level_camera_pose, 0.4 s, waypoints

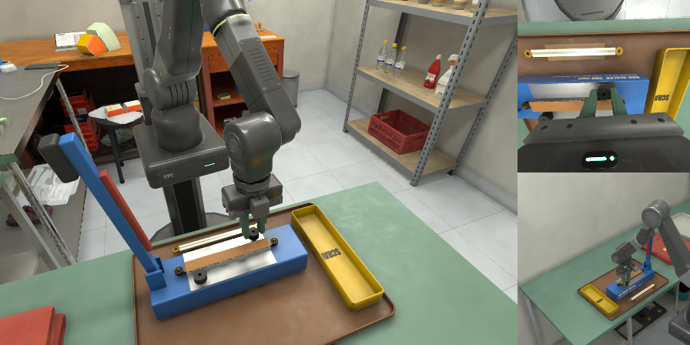R -15 477 439, 0 100 0, 91 0 41, 25. Base. Camera 573, 0 59 80, 100 1 0
R496619360500600500591500541025 B500500500

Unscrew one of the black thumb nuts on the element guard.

R496619360500600500530500595019
